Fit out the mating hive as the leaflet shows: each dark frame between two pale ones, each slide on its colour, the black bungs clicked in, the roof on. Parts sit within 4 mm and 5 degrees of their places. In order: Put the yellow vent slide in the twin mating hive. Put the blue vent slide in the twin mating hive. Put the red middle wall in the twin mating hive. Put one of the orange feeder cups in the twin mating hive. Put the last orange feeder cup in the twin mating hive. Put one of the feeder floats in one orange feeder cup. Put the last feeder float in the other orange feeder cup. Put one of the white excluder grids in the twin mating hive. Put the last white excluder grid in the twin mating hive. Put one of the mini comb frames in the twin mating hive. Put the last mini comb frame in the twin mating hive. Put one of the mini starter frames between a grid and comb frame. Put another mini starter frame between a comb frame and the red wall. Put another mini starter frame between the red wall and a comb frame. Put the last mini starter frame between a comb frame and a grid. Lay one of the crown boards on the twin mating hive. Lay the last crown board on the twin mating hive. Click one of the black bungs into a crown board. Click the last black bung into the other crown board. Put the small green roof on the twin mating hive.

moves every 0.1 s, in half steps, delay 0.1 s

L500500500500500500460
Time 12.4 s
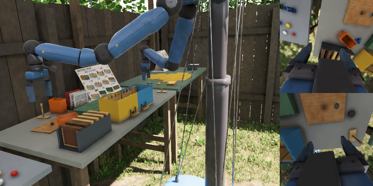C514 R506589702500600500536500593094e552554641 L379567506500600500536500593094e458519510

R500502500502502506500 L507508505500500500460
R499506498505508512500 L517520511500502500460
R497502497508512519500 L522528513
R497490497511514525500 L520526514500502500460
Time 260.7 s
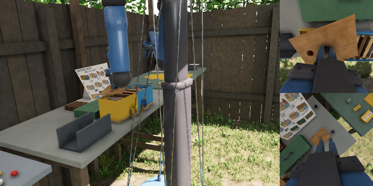C514 R507543715473585546586500552019e537548631 L455581596496600509565496576016e474550518

L526512506499538498500
L521514506499534498500
L514514504499528498500
L507512502500522500500
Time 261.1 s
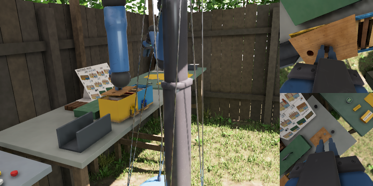C514 R507543715472585546586500552019e537548631 L460584598499600507583496556016e473550518

hold
L500500500500502500500
hold
L500500500
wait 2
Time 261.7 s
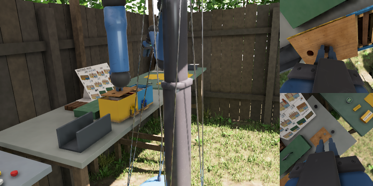C514 R507543715472585546586500552019e537548631 L461585598500600508587496550016e473550518

hold
L497500487
L495502475500502500500
L497510481
L500518494
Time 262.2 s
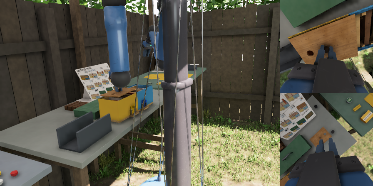C514 R507543715472585546586500552019e537548631 L460585595500600507587496549016e474549515

L500518500
L497514500
L494508500
L492504499
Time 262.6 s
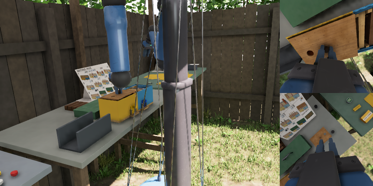C514 R507543715472585546586500552019e537548631 L460589594500600507587496549016e474549514

L493506498501500504500
L499510498502500509500
L500510500501500507500
L503506500
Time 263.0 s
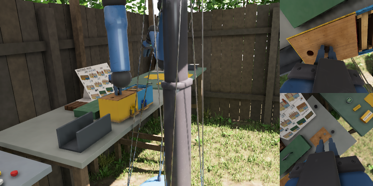C514 R507543715472585546586500552019e537548631 L459591594497600508587499549016e474549512

L503504500500500500500
hold
hold
L501504502500500500516
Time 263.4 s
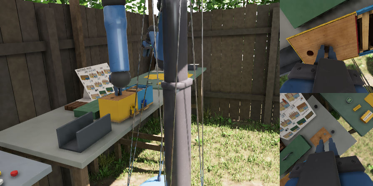C514 R506543715473585546586500552019e537548631 L459591594496600508587500549016e474549512

hold
hold
hold
hold
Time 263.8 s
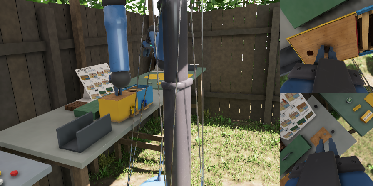C514 R507543714472585546586500552019e537548631 L459591594495600508587500549023e474549512

hold
hold
hold
R487528500496494498531 L500482500
R473558499492488494500 L495464497
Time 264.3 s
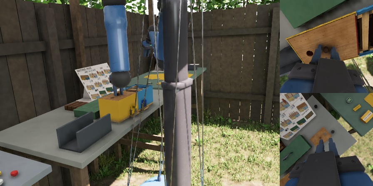C514 R506544715472585545585500552019e537548631 L459591594496600508587500549032e474549512

R463580497488482492500 L473460486
R459590495485478489500 L450464474501496502500
R458596494486476486500 L427466463505488503500
R458596496486476486500 L411468457511482507500
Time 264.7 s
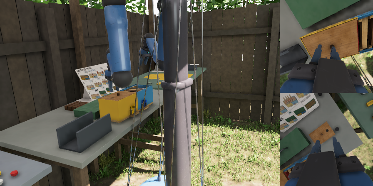C514 R498562714473591532577500564049e536549629 L451583591495599509586500551032e476549513

R459594495487476488500 L404468455513478510500
R461594497487476488500 L404466455513476512500
R462594498487476485500 L404464455512474514500
R463594497489476483500 L403462456512474514500
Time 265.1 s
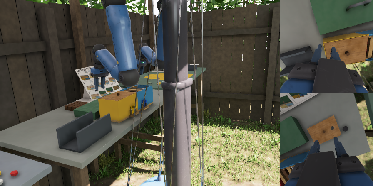C514 R489584714478596517564500577050e533548632 L431575581486597518576499565032e484548512

R465596496489476483500 L403460456512476514500
R469592497489476483500 L403458454510476515500
R479574497493478485500 L402456455510476515500
R490550498497484490500 L404454455509476514500
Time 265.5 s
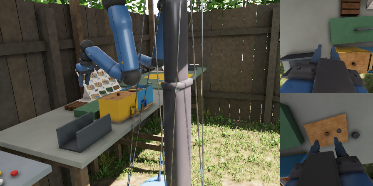C514 R482605713489599506549501587050e527545639 L410566572474594523563499577032e486549521

R496526498498492494500 L404454455507476515500
L406452454507478515500
L407452455507478515500
L407452455507478515500
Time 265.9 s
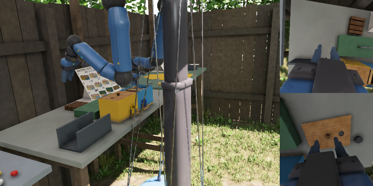C514 R481610713492600504543500590050e525544642 L389556562460589523549499587032e476550529

R502500499 L407452455505484512500
L411452457502488509500
L429462466
L450472474
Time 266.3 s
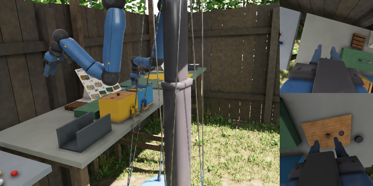C514 R481610713492600504544500590050e525544641 L369546553451585521539499592032e459550532

L473484486
hold
hold
L503500500
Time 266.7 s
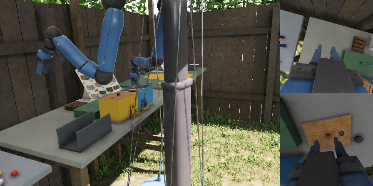C514 R481610713492600504544500590050e525544641 L364543551451585521539500592032e450548532

hold
hold
hold
hold
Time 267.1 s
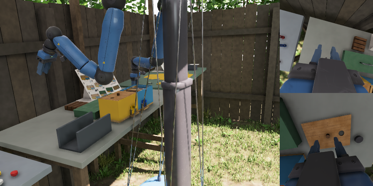C514 R481610713492600504544500590050e525544641 L364543551451585521539500592032e450548532

hold
R503522503
R505546506498502501500
R505554506
R502550506
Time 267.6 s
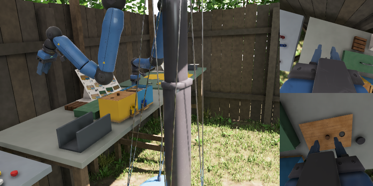C514 R482615713492600503544501590050e524544643 L364543551451585521539500592032e451548532

R500540503
R502528499
R502512499
R500502500
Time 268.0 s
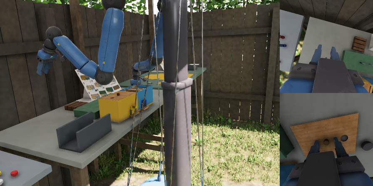C514 R482624714492600503544501590050e523542645 L364543551451585521539500592032e451548532

hold
R500500500501500502460
R500500500501500502460
R500500500500500500460
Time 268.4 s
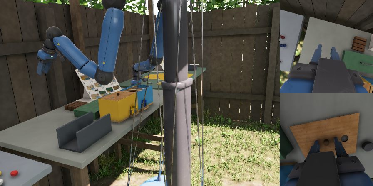C514 R482624714491600504544501590050e523542645 L364543551451585521539500592032e451548532

R500498500
R500498500500500500460
R502500499500500500470
hold
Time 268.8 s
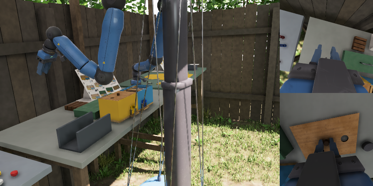C514 R482624714491600504544501590017e524542645 L364543551451585521539500592032e451548532

hold
R500500500
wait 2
R500476500
R500448500
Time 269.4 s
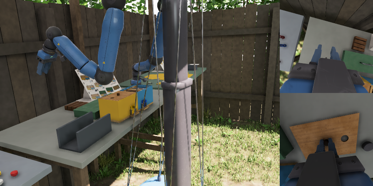C514 R482624714492600503544501590016e524542645 L364543551451585521539500592032e451548532

R499422498
R496404495
R491394489
R487396482
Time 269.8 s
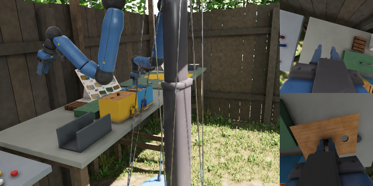C514 R481606714491600504545500590016e525544642 L364543551451585521539500592032e450548532

R483402470
R479410457
R480430436500502500500
R483452418501502502500
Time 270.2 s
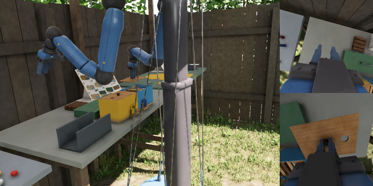C514 R477585706491600504545500589016e525545639 L364543551451585521539500592032e451548532

R490472404504502505500
R496488396505502509500
R506498393505502509500
R513504395504502507500
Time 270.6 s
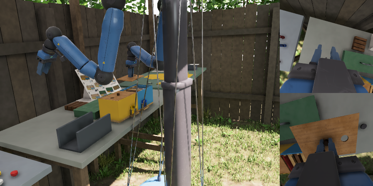C514 R475580685487599508546499589016e530549625 L364543551451585521539500592032e450548532

R517506396500502506500
R522504395495502504500
R524502396493502498500
R527504393491502492500
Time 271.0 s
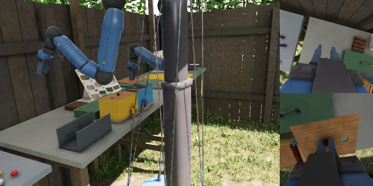C514 R479581661484598508548500588016e544550610 L364543551451585521539500592032e450548532

R527504396488504489500
R525508403488504489500
R517516428492502491500
R509524455495502494500
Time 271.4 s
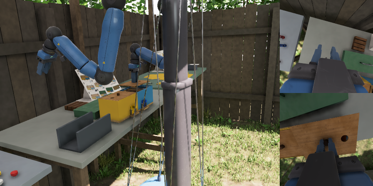C514 R484582640492600502550503586016e556549604 L364543551451585521539500592032e450548532

R503518479
hold
hold
hold
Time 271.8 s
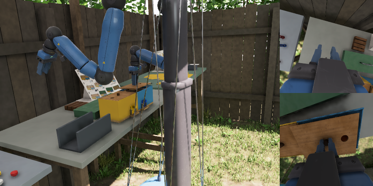C514 R485585636494600500551503586016e559549604 L364543551451585521539500592032e451548532

hold
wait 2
R506498513
R509500523501500502500
R507510518
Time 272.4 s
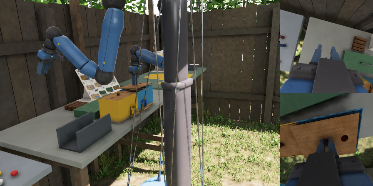C514 R486585637494600500551503586016e559549604 L364543551451585521539500592032e451548532

R502518506
R500516500
R500512500
R498508507
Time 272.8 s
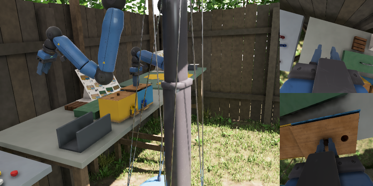C514 R486588639493600501551503586016e559548603 L364543551451585521539500592032e451548532

R498506510
R497508505504500502500
R500512503508500504500
R501510502
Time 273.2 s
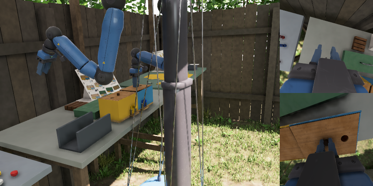C514 R486590640493600502551502586016e559548603 L364543550451585521539500592032e451548532

R502504499503500500500
R502504499
hold
R502502499500500500500
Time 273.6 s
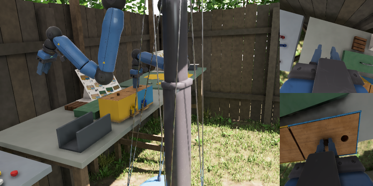C514 R486591640492600505551500586016e561548602 L364543551451585521539500592032e451548532

hold
R503504500500500500516
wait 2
R500502500
hold
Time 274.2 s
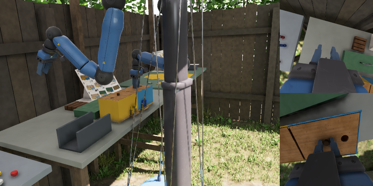C514 R486591640491600505551500586032e562548602 L364543550451585521539500592032e451548532

hold
hold
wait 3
R500480500
R498462504500504500532
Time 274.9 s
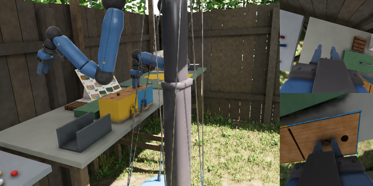C514 R486591640492600505551500586032e561548602 L364543551451585521539500592032e450548532

R491462523501514502500
R485472547503522503500
R486482577504528505500
R492494599504530505500
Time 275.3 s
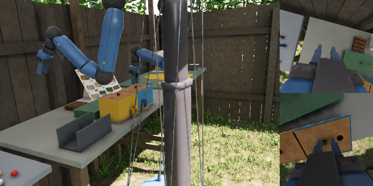C514 R484584645491599506559500581032e556549604 L364543550451585521539500592032e451548532

R501502609504528505500
R508508611504526505500
R516512609504524502500
R521516608504522502500
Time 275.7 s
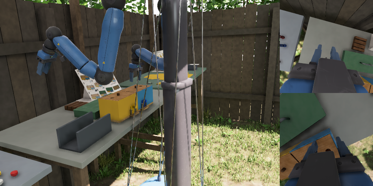C514 R485584668489599511575501566064e545550608 L364543551451585521539500592032e451548532

R524518608504520502500
R527520606504518502500
R528522605504516502500
R531524605506516500500
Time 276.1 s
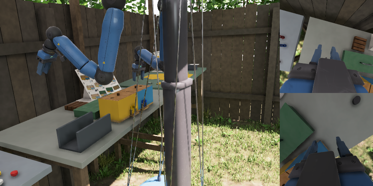C514 R490588691490598514584501554064e538550618 L364543551451585521539500592032e451548532

R532526603506516500500
R534528602503514500500
R533532601503510500500
R530536598503508500500
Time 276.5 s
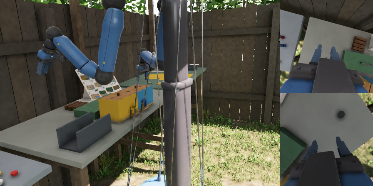C514 R497594714491598517590501544064e534548631 L364543551451585521539500592032e451548532

R529544593
R525552586
R516554560
R507548530
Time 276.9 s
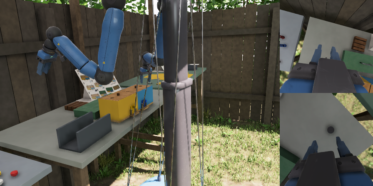C514 R504603734491598518591501541064e532543647 L364543551451585521539500592032e451548532

R503530510
hold
hold
hold
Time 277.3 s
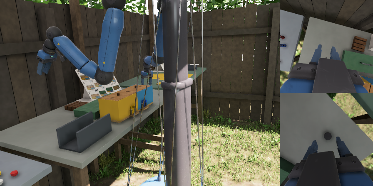C514 R505610738491598519591500541064e531541651 L364543551451585521539500592032e450548532

hold
hold
hold
hold
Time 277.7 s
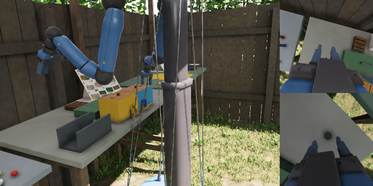C514 R505610738491598519591500541064e531541651 L364543551451585521539500592032e451548532

hold
hold
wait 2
R503520503
R505542506
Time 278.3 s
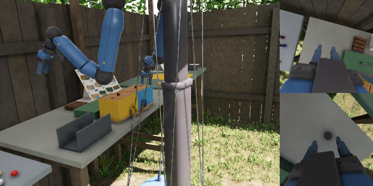C514 R505611738491598519591500541064e531541651 L364543551451585521539500592032e451548532

R506548508
R505546506
R503536503
R500524500
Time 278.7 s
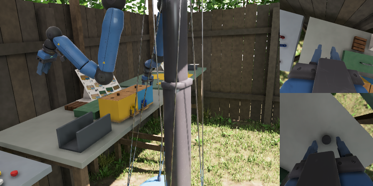C514 R506621740491598519591500541064e531539654 L364543551451585521539500592032e451548532

R502512499
hold
R500498500
R500498500500500500460
R500500500500500500460
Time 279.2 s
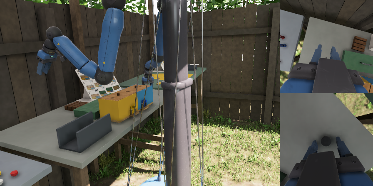C514 R507623739491598519591500541064e530539656 L364543551451585521539500592032e451548532

R500500500500500500460
hold
R500498500500500500460
R500498500500500500460
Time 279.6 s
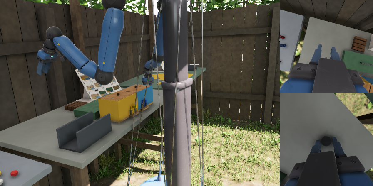C514 R507624740491598519591500541036e530539656 L364543551451585521539500592032e451548532

R500500500500500500490
R500500500500500500490
R500500500500500500490
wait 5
R500478494
R500458487
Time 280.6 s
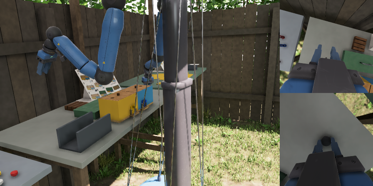C514 R506623739491598519591500541031e530538656 L364543551451585521539500592032e451548532

R496448461
R493442436500498500500
R490442417500490500500
R489444407500482500500
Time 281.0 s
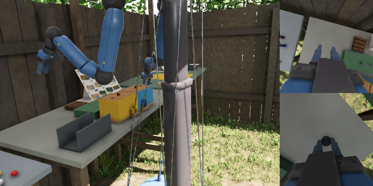C514 R505611730491598519591500542031e532544644 L364543551451585521539500592032e450548532

R490448404500478500500
R488450405500476500500
R487452404497474500500
R488452403497474500500
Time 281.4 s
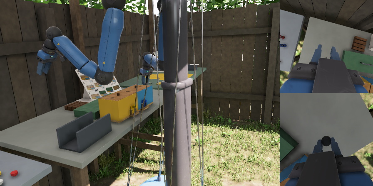C514 R502599709488598518582499557031e537549626 L364543551451585521539500592032e451548532

R488454403498472501500
R487454401498472501500
R489456400500472500500
R489458400500474500500
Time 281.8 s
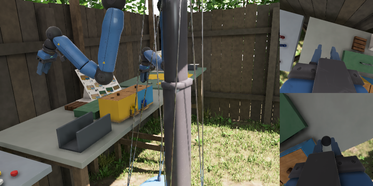C514 R499589688485598515569500572031e542551611 L364543551451585521539500592032e450548532

R489460400497474500500
R489462400497474500500
R489470400498480501500
R489482407498488501500
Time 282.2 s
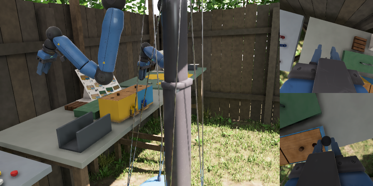C514 R497580666482598512554499584031e550549599 L364543551451585521539500592032e451548532

R492500431
R495516457
R497516481
R499506496
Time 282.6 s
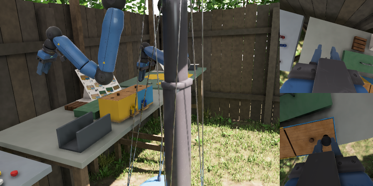C514 R495581653482598511551500586031e560547593 L364543550451585521539500592032e451548532

hold
hold
hold
hold
hold
